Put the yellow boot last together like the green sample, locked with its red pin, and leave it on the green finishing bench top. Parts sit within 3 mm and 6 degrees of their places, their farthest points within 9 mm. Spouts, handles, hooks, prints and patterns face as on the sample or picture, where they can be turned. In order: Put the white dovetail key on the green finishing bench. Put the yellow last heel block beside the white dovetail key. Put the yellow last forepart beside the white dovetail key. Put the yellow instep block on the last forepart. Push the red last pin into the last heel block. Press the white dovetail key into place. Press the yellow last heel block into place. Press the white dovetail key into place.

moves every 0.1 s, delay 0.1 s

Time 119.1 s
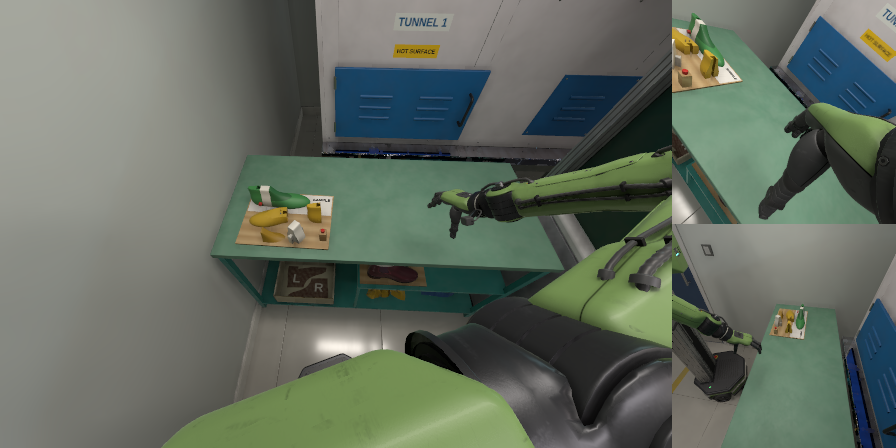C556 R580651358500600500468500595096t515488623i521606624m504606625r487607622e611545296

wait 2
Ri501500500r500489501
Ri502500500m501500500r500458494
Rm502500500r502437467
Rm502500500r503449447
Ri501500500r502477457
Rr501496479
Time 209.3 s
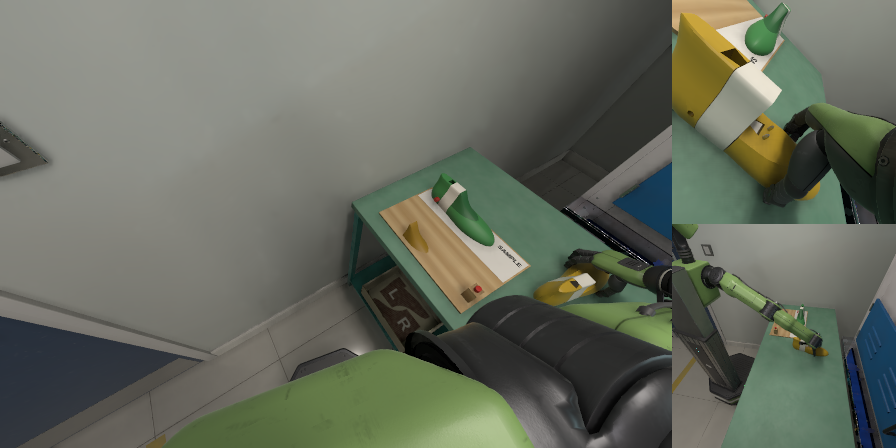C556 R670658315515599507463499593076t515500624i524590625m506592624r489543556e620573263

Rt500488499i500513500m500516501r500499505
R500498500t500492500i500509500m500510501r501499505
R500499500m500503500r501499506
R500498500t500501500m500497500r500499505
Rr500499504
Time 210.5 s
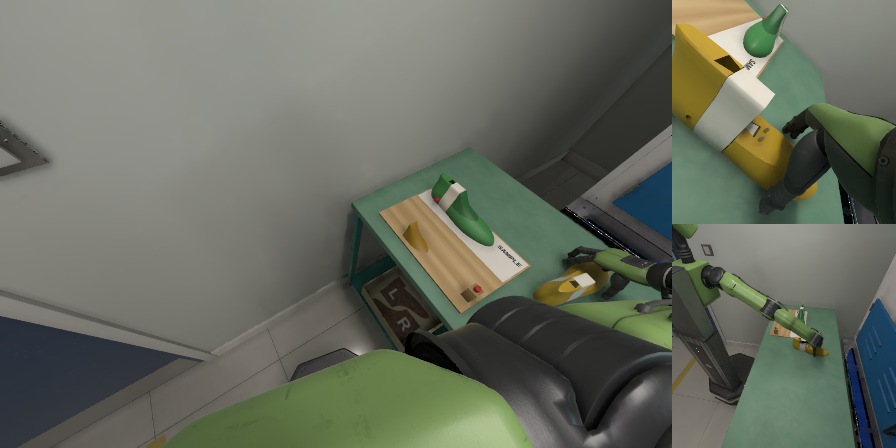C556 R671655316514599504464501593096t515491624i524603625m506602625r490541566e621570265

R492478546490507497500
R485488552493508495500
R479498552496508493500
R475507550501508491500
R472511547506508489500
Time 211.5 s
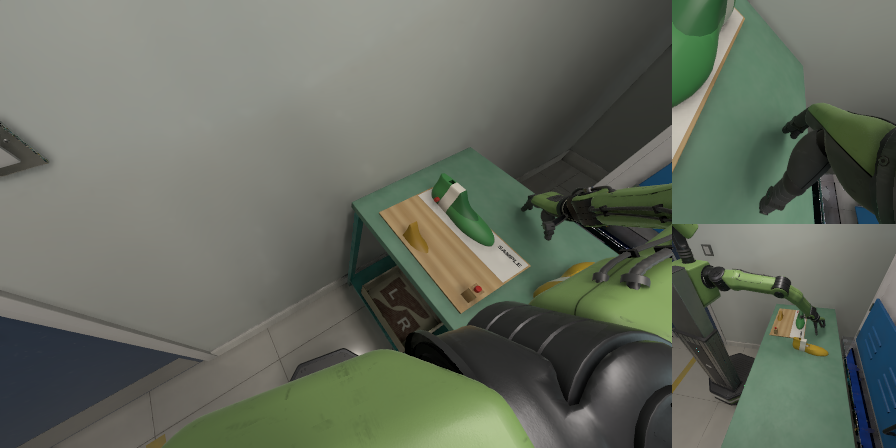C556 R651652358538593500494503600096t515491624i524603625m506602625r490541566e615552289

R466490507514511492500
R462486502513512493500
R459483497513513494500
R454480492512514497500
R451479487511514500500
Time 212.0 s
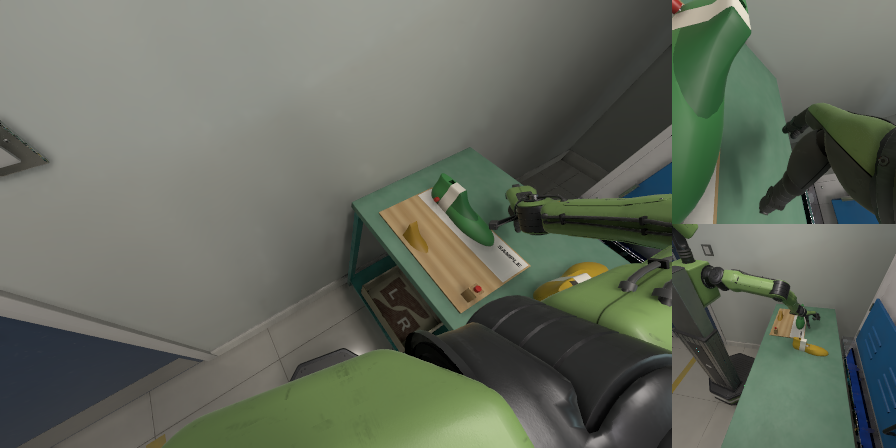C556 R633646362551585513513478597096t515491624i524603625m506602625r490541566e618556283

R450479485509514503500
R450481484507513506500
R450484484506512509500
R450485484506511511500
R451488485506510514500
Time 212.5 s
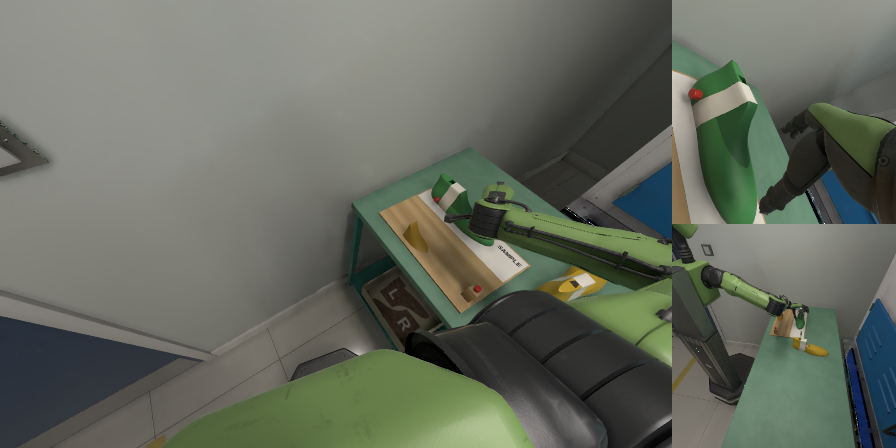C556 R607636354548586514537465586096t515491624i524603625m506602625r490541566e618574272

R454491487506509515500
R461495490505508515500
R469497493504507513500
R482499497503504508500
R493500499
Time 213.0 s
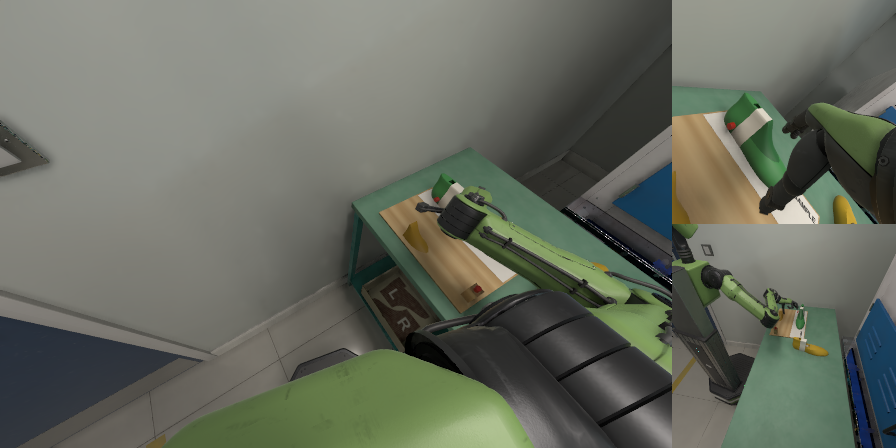C556 R584632348528595516558470576096t515491624i524603625m506602625r490541566e610595269

hold
R500501500500500500500
hold
hold
B500500505
B500500518
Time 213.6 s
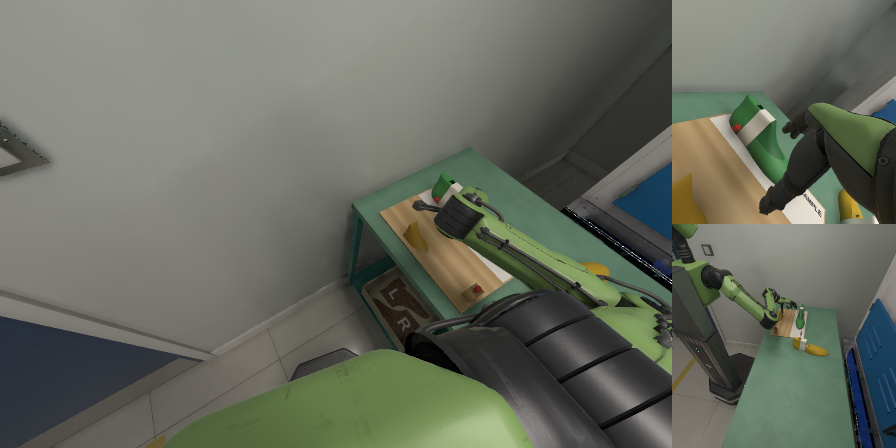C556 R582632348525595517560471575096t515491624i524603625m506602625r490541566e609596268

R499500500 B500500534
B500500541
B500500534
hold
R501500499
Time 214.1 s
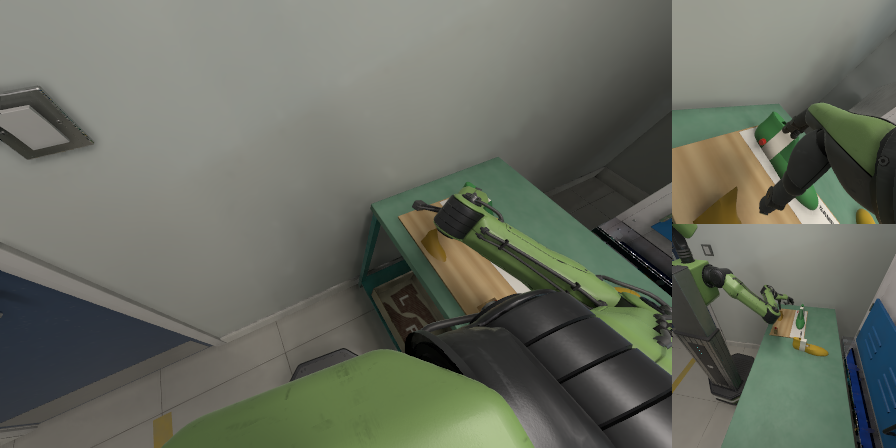C556 R582632348525595517560471575096t515491624i524603625m506602625r490541566e610596267

hold
hold
hold
hold
hold
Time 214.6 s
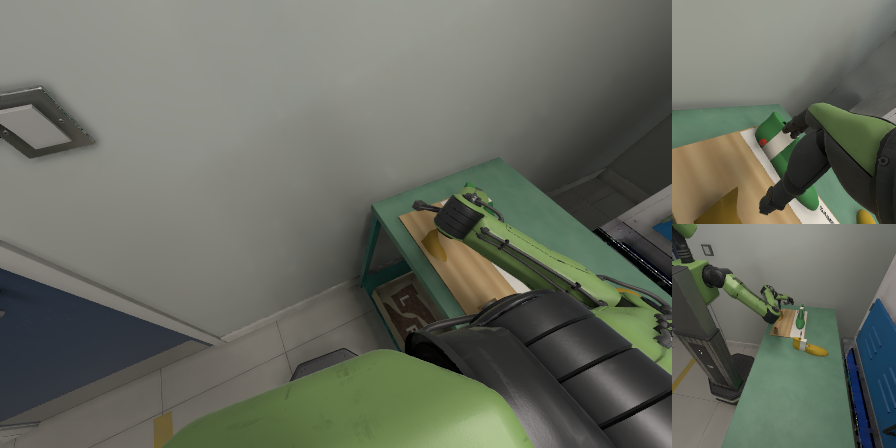C556 R583632348525595517560471575096t515491624i524603625m506602625r490541566e609596268

R491501498502503505500t500508501i500497500m500494500
R482502496503507511500t500515501i500490500m500487500
R479504495504510513500i500490499m500487500
R482505495504512513500t500510499i500490499m500488500
R487508494502514512500t500503500i500491500m500495501
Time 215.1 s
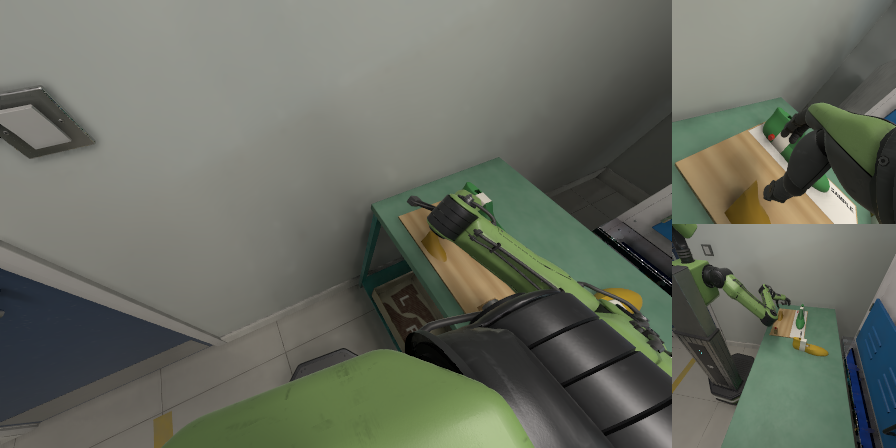C556 R576633346513597519571477567071t515505625i524592625m506590625r490541566e605603268

R491510494501516511500t500504499m500496500
R495511493500516509500t500505500i500497500m500499500
R498510492499516507500t500513499i499496500m500495499r500500498
R500509491498515505500t499500500i500499500m500499500r500499500
R501507491498514504500
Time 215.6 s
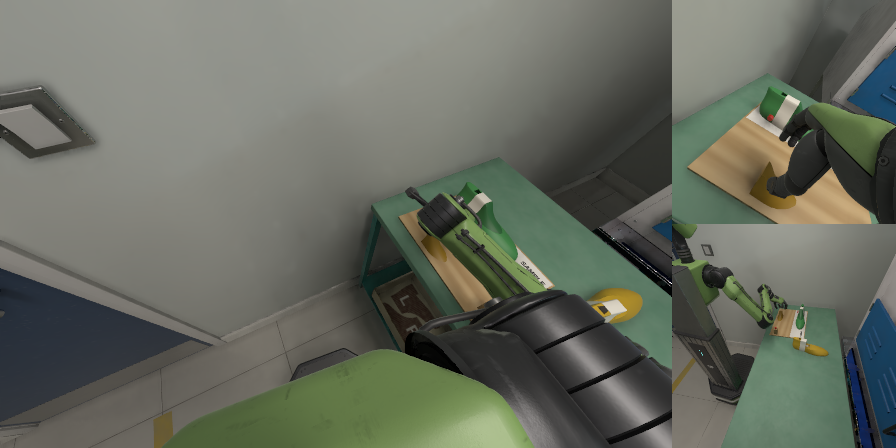C556 R572638343501598518589490544053t515515624i524583625m506583625r490541565e596612267

R501504494r500500501
R501501498
R501500500500500500500
hold
R500502501
R499512501500500502500
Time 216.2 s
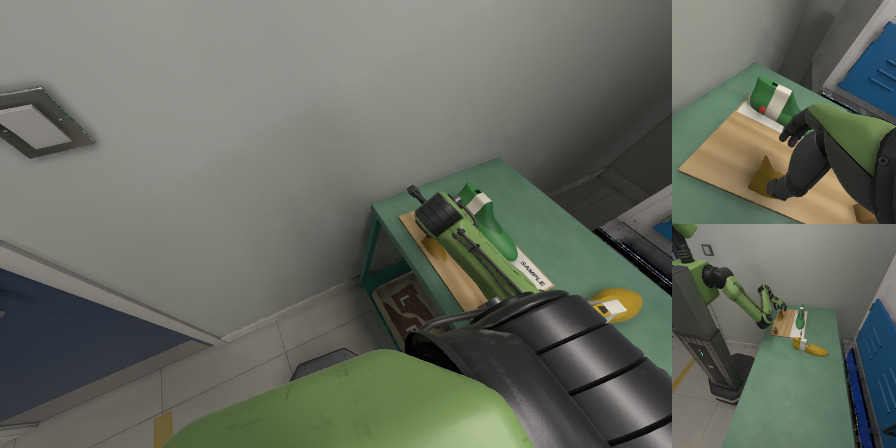C556 R572640341501599517593493535059t515510624i524584625m506584625r490540566e593614268

R499523502500500503500
R500527503500500504500
R500526503500499504500
R499522503500499503500
R499517501500500503500
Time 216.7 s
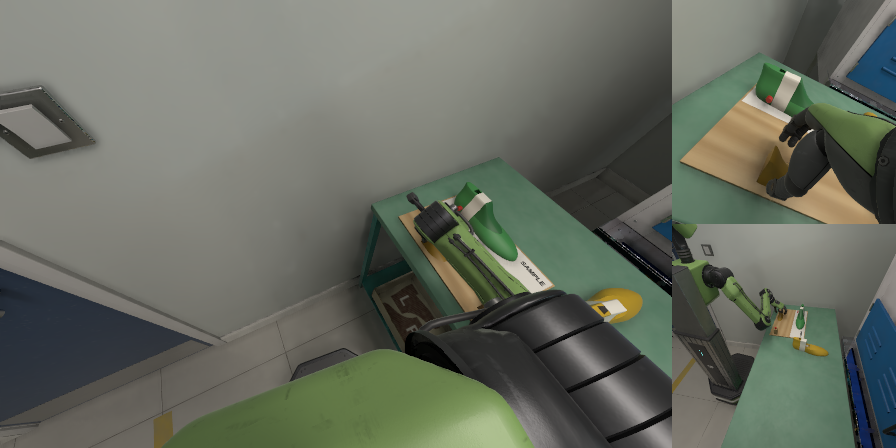C556 R572650342496599517593498536059t515510624i524584625m506584625r490540566e592616264

R500509501
R500503500
hold
hold
Rt500506500i500495500m500495500
hold
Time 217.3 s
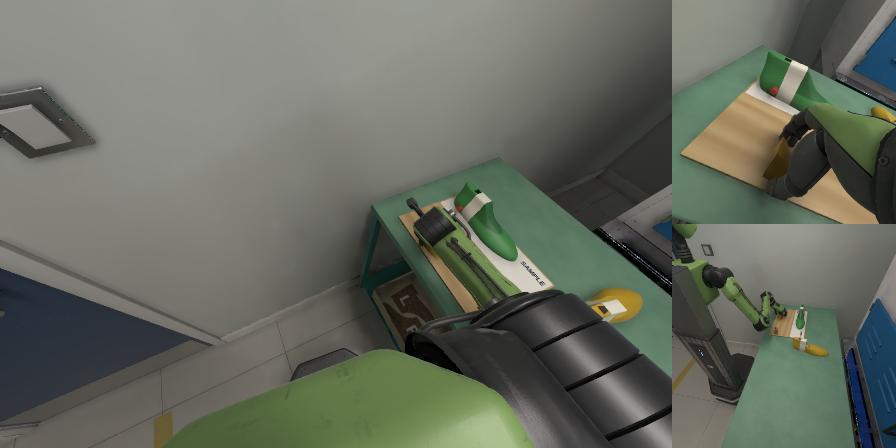C556 R572655343493598517593501536059t515510624i524584625m506584625r490540566e591617263

Ri500495500m500495500
Rt500504500i500495500m500495500
Rt500504500i500495500m500495500
Ri500495500m500495500
Rt500504500i500495500m500495500
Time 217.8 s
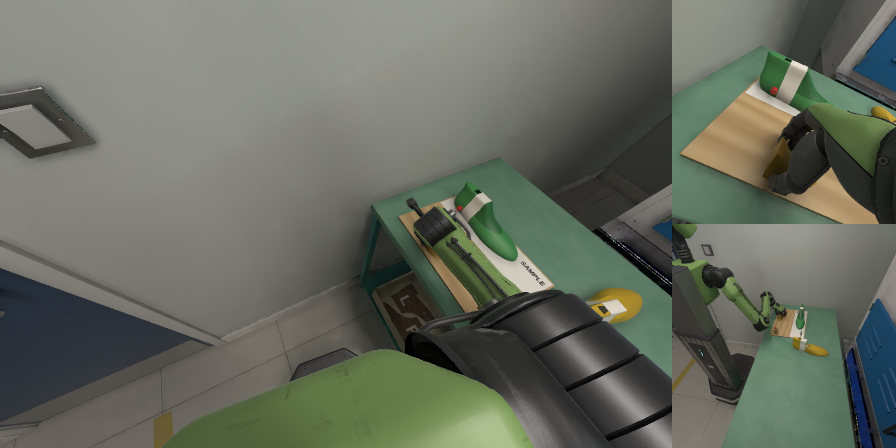C556 R572655343493598517593501536044t515517624i524576625m506576625r490540566e591617263

Rt500504500i500495500m500495500
Ri500495500m500495500
Rt500501500i500499500m500499500
Rt501515497i499493498m500494498r500500499
Rt503529492i498487496m500488495r500500497
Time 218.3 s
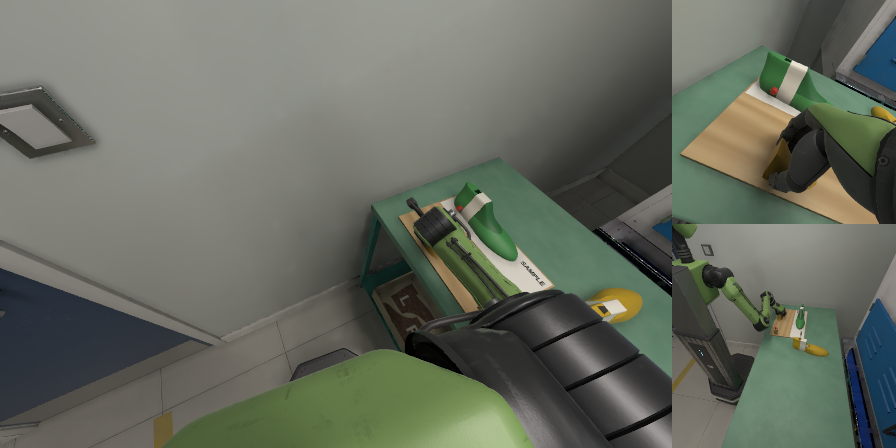C556 R572655343493598517593501536037t515519624i524571626m506571626r490540566e591617263

Rt504538486i498482494m500483493
Rt504536487r500500497
Rt504537486i498480494m499481492r500500497
Rt503529491i498484496m499484495
Rt503526492i498486496m499486495r500500497
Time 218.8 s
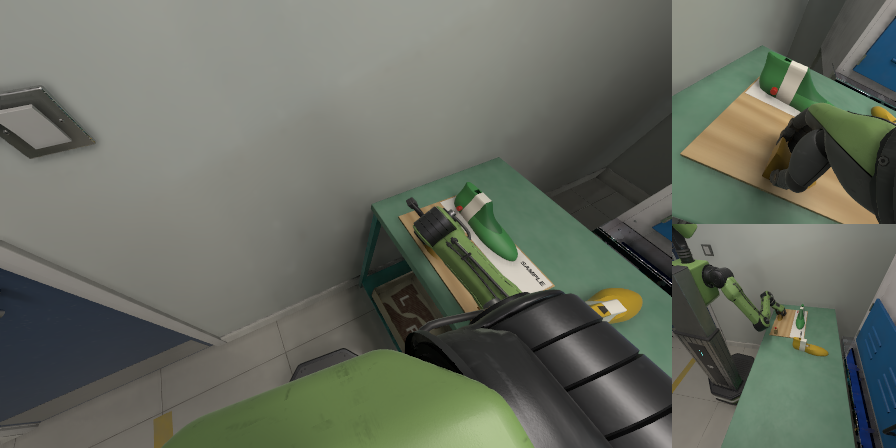C556 R572655343493598517593501536032t515522624i524570625m507570625r490540561e591617263

Rr500501497
hold
R500497500r500501497
R500490500500500499500r500501498
R500487499501498498500
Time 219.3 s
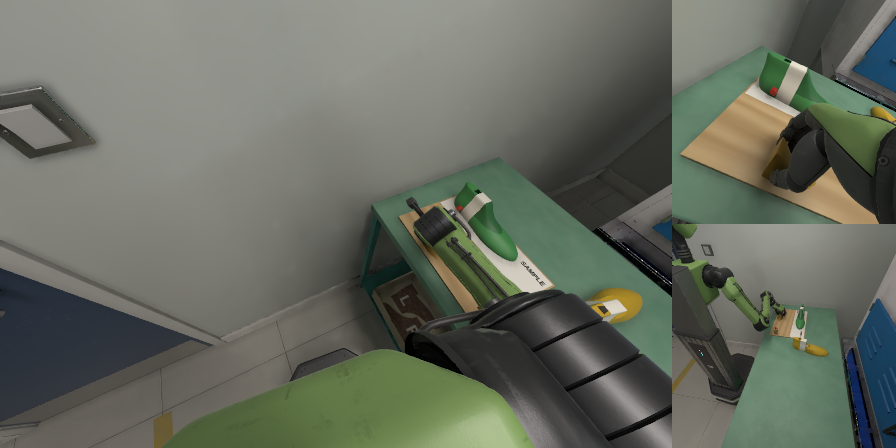C556 R572654342493598517593500536033t515522624i524570625m507570625r490542557e591617263

R500492495501494498500
R501496491501490497500t503528492i498485496m499486495r500501499
R504494489502488495500t503532490i497483496m499484494
R508490490501487493500t504535488i497481495m499482493
R512488491501487491500t504537486i497480494m499481492
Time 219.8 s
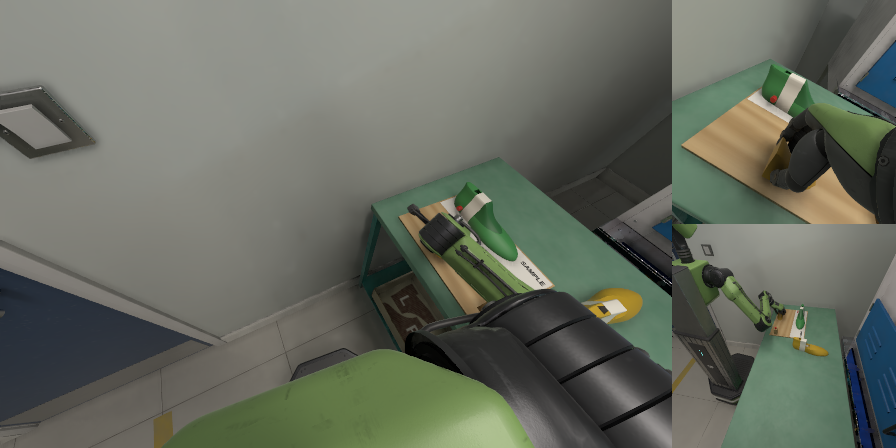C556 R573650339497598518587493548032t515522624i524570626m506570625r490543556e597612260

R513487494500488491500t503530490i498483495m500485494
R513488497500489491500t503526492i499485496m500487495
R510491499500492493500
hold
R501499500500499499500
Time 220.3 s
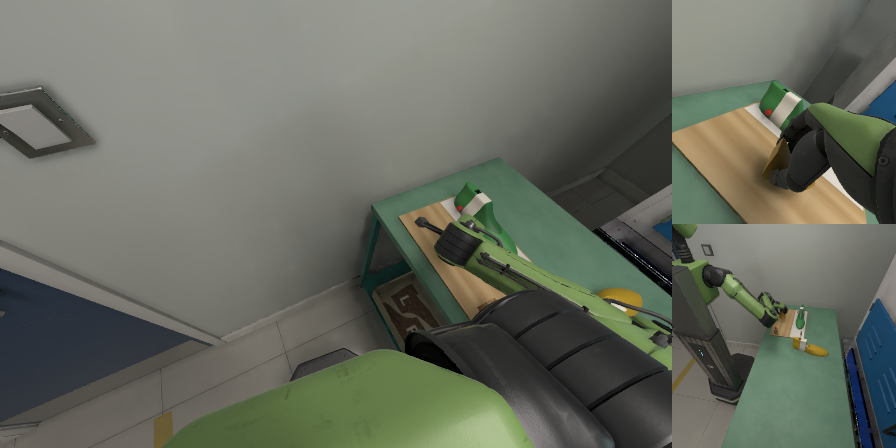C556 R580644337508598520575481564032t515522624i524570626m506570625r490543556e610597260

hold
hold
B500500495
B500500482
B500500463
R501500499 B500500446
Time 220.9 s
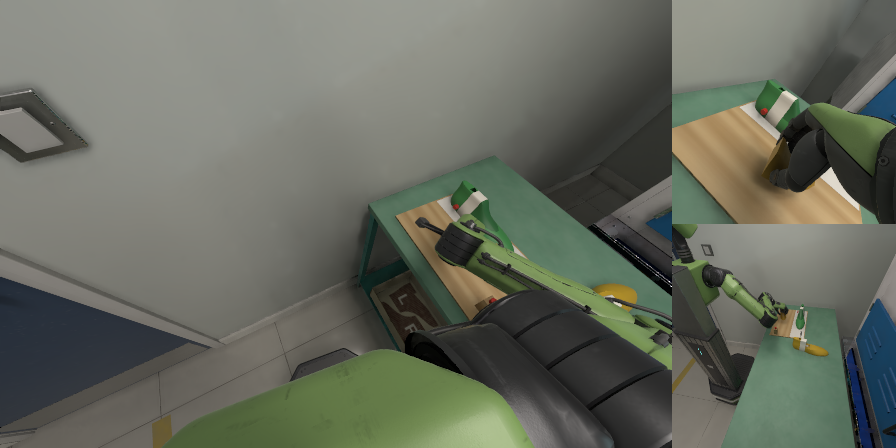C556 R580644337509598519575481564032t515522624i524570626m507570625r490543556e610596261

B500500437
R501500498 B500500435
R500499499 B500500440
B500500451
B500500469
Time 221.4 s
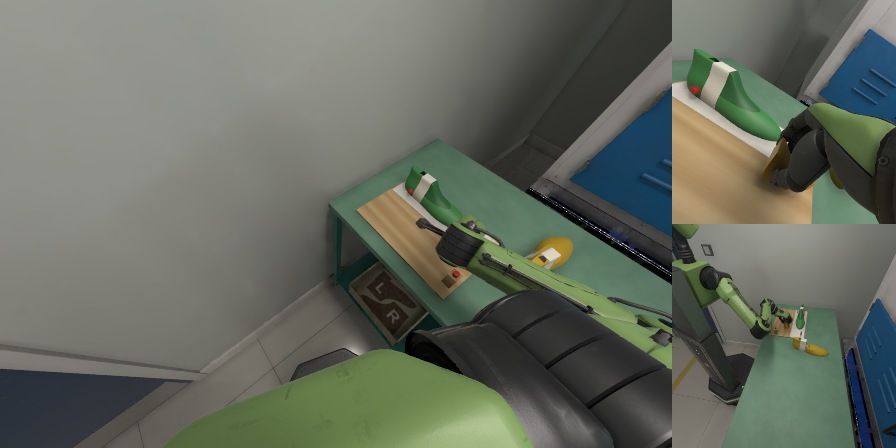C556 R580644337509598520575481564032t515522624i524570626m507570625r490543556e610595262

R499499501
R498500502
hold
R500500500
hold
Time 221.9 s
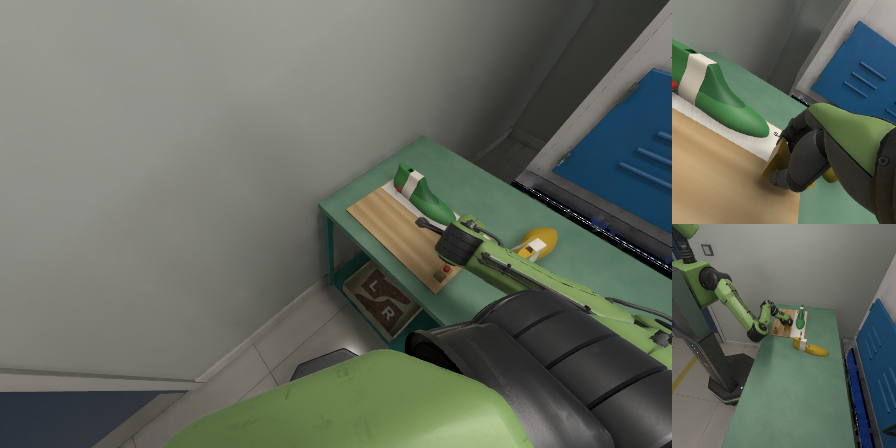C556 R580644337508598519575481564032t515522624i524570626m507570625r490543556e611596260

hold
hold
R507496504500495496500
R515493508500490491500
R520493514499487489500
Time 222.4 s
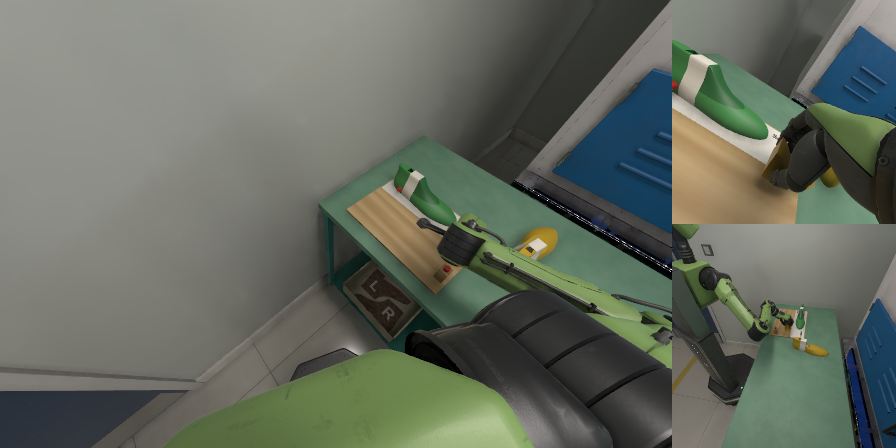C556 R582643338511597520571478567032t515522624i524570626m507570625r490543556e612594260

R521496519499486489500
R524500526499484490500
R526504530498483492500t503528491m499486495
R529507534497483493500t503532489i498483494m499485494
R532508535496483495500t504535487i498481494m499483493
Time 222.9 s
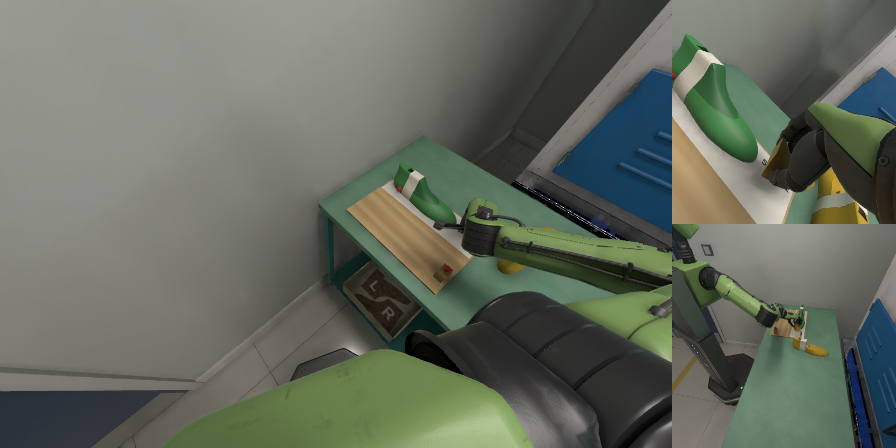C556 R596644352523595523542469585032t515522624i524570626m506569625r490543556e620568274

R534509535495483497500t504537486i497480493m499482492
R535508533494482499500i497480494m499482493
R536507528494483500500
R537504522494483501500
R537501515493484503500
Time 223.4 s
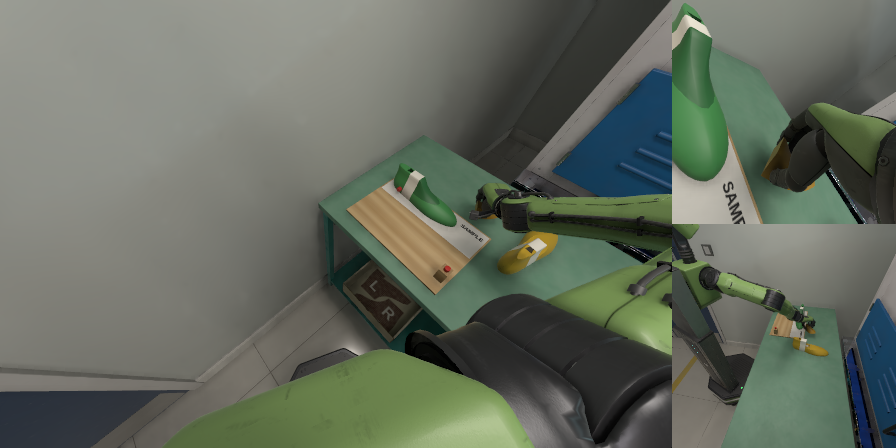C556 R613647367519596520516477596032t515523624i523570625m506569625r490543556e618555283

R536498509492484503500
R534496501492484504500
R532493494492484505500
R531491486492485505500
R528489480492485505500
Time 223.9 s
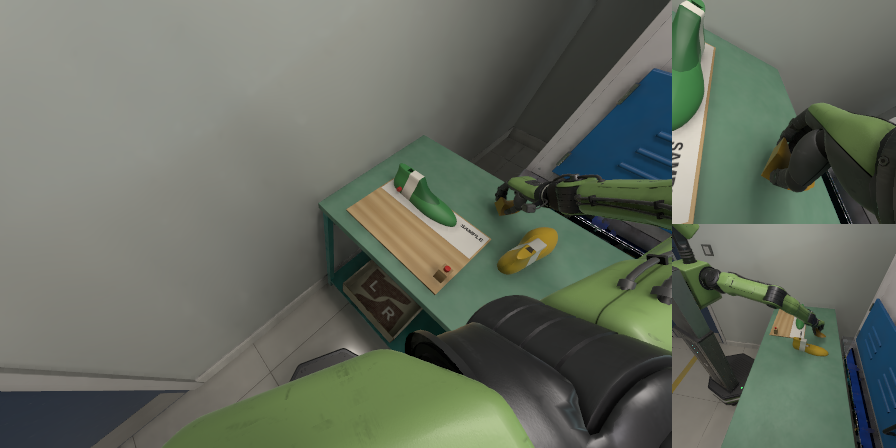C556 R632645367507599509486492599032t515523624i523570626m506569625r490543556e616552287

R524489474492484506500
R519489468492484507500
R515491464493484508500
R511492461494485508500
R506495461496486507500
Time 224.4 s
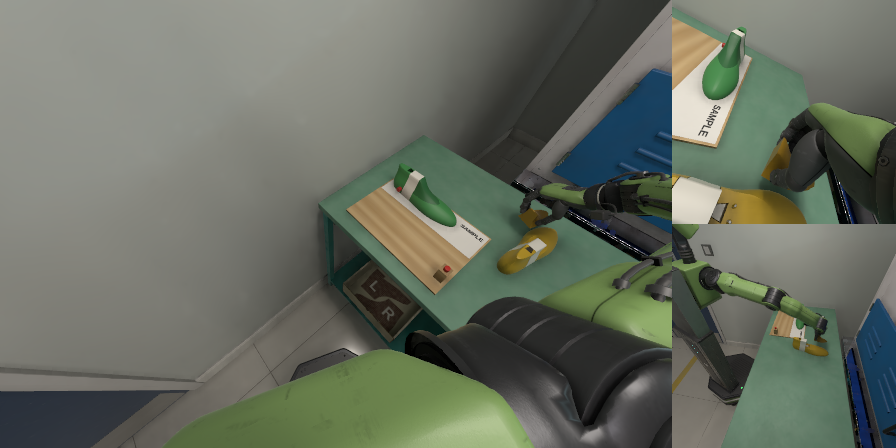C556 R642640350494600497460500592032t515523624i523570626m506569625r490543556e617555284

R502497464497487507500
R498500468498489506500
R497502474498491505500t503536487
R497501485
R498500495499498501500
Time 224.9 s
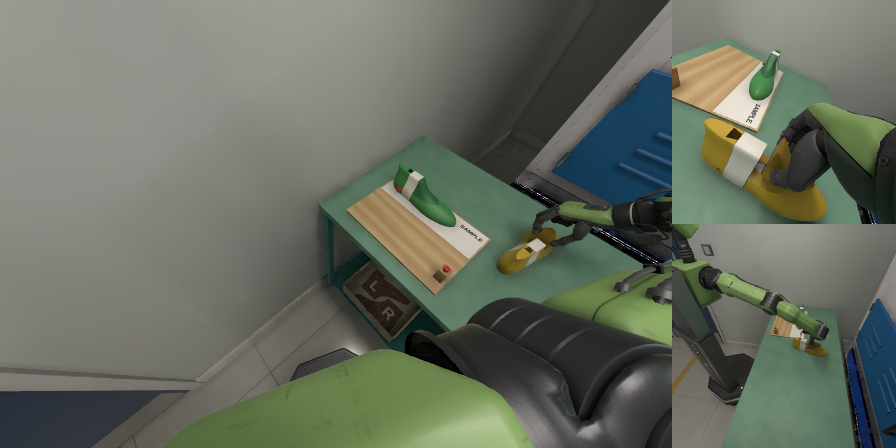C556 R642641336486599492445499583032t515522624i523570625m506569625r490543556e619558280

R499499500
hold
R499501500
R497506498501500501500
R495511497502499501500
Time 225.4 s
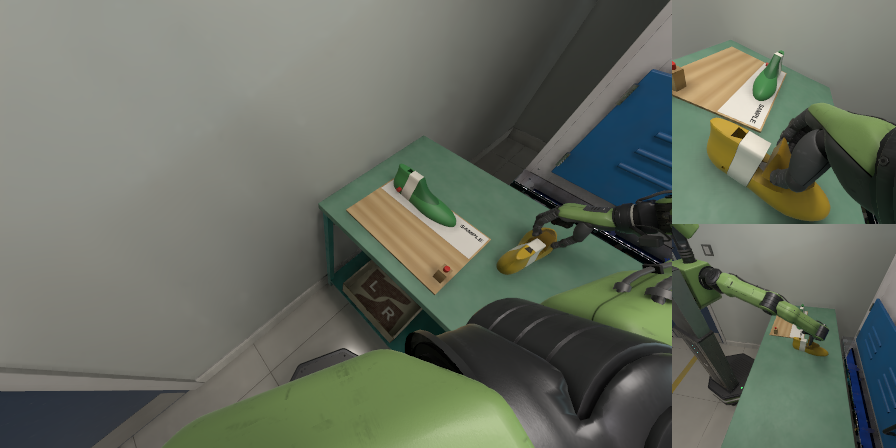C556 R641641336486599492444499583032t515522624i523570625m506569625r490543556e619558280

R496509497
Rt502529490i499484495m500486494
Rt501526492i499486496m500488495
hold
R499499500
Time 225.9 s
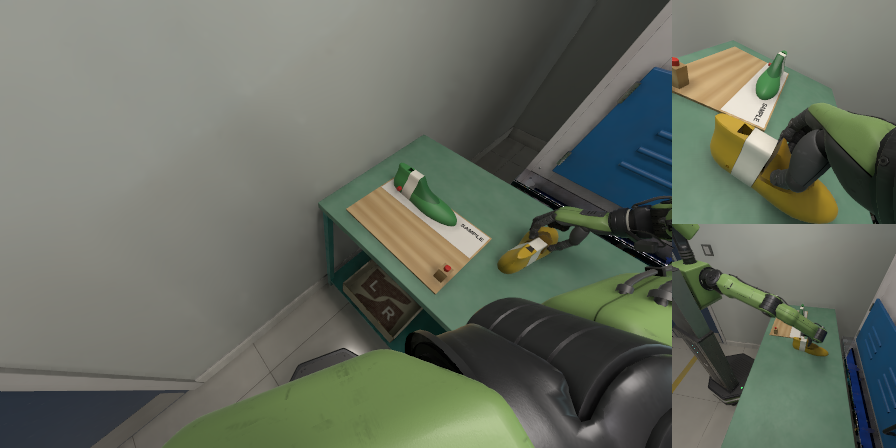C556 R640643335485599493443497582032t514522624i524570625m506569625r490543556e619559279

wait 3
R499499500
hold
hold
R500501500
R500505500e500504499
R499509500e500508499
R500508500e500507500
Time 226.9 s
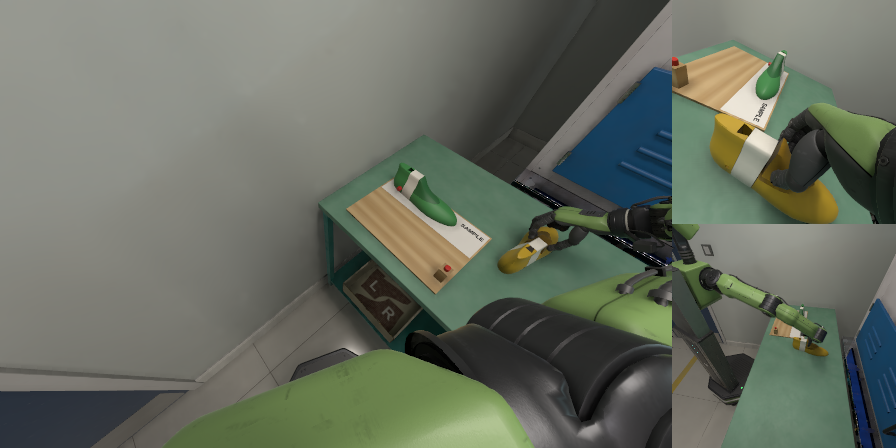C556 R640643335485599493443497582032t514522624i524570625m506569625r490543556e619559279

Rt503530490i498484495m499486495
Rt503534489i498482495m499484495
Rt503537487i497480494m499482494
hold
hold
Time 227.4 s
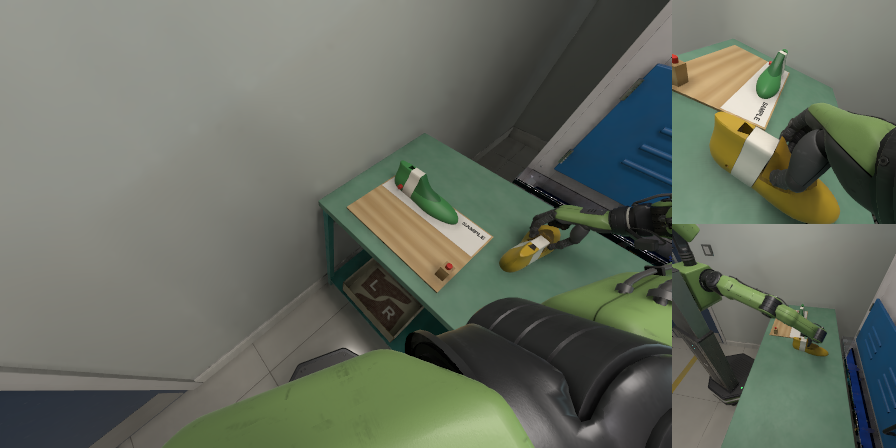C556 R641642336486599493443497582032t515522624i524570626m506569625r490543556e620559280

R500507499
R500510499e501505498
R501512499t504537486m500482493e501507498
R501512499
hold
hold
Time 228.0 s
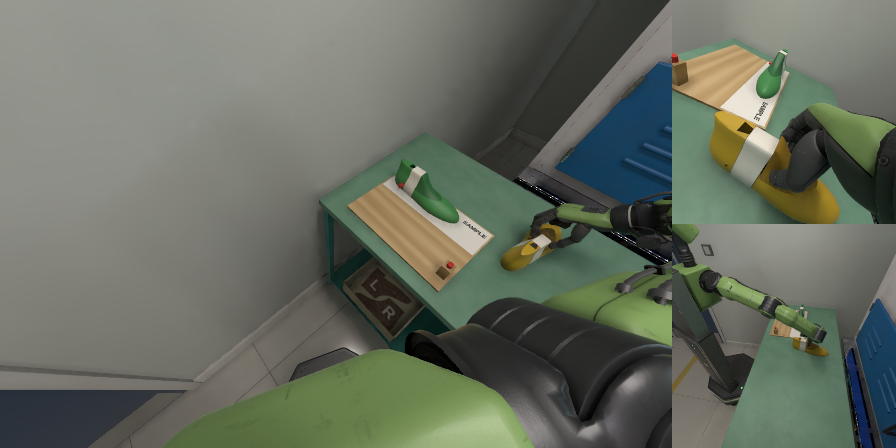C556 R641640336486599494443497582032t516522624i524570625m506569625r490543556e620558281

hold
R500510498
R500505498e501496496
R500499498e501490496
R500495498e501488496
R499495498e501493498
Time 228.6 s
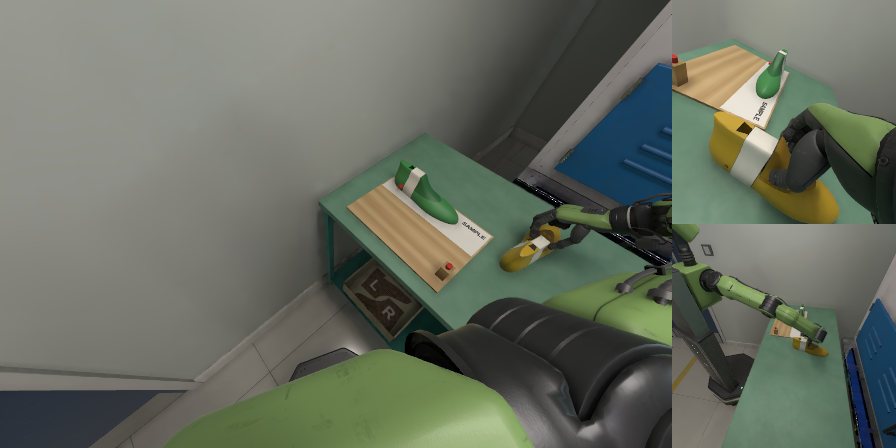C556 R640642335486599493443497582032t516522624i524570626m506569625r490543556e619559279

Rt502531490i498483495m499486495
R499499500t502526493i499486496m499488496
Rt502526492
hold
R500499500
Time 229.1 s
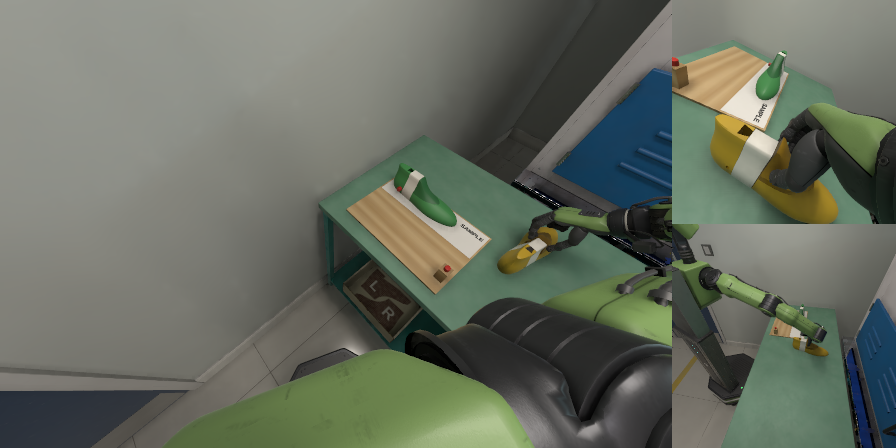C556 R640643335485599493444497582032t516522624i524570626m506569625r490543556e619559279

R499494500500497500500
R499489501500495500500
R500490501500495500500
hold
hold
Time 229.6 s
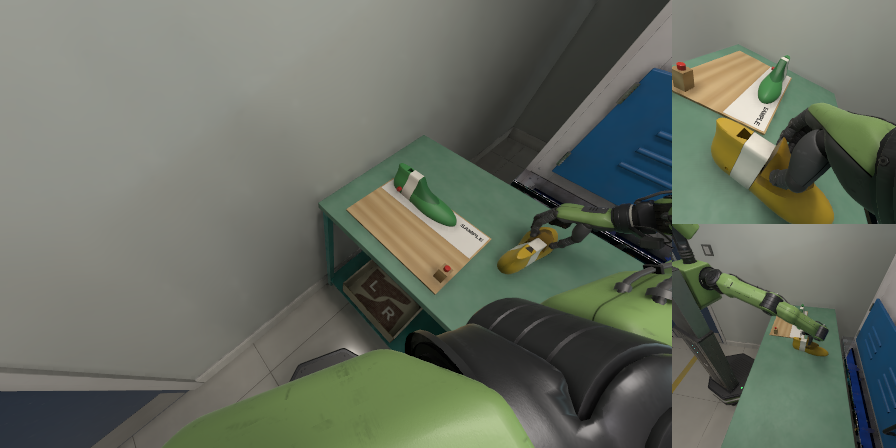C556 R640640335486599493439497579032t516522624i524570626m506569625r490543556e619558280

hold
hold
R500506499501503500500
R501511499501505499500
R501509499501504499500
